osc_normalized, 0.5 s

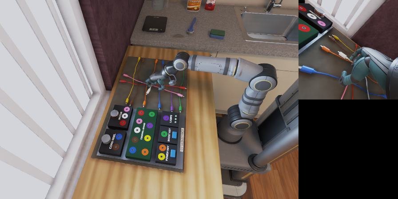R 493 -67 950, 3 10 -99, 97 -23 0, 25, tips 13 13 90, 14 65 91, 6 37 62. Base. Camera 436 521 1623, 9 -61 -79, -99 -14 -1

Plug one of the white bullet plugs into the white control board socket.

[0.000, 0.000, 0.000, 0.000, 0.000, 0.000, 0.36, 0.000, 0.000, 0.000, 0.000, 0.000, 0.000, 0.000, 0.000, 0.000, 0.000, 0.000, 0.000]
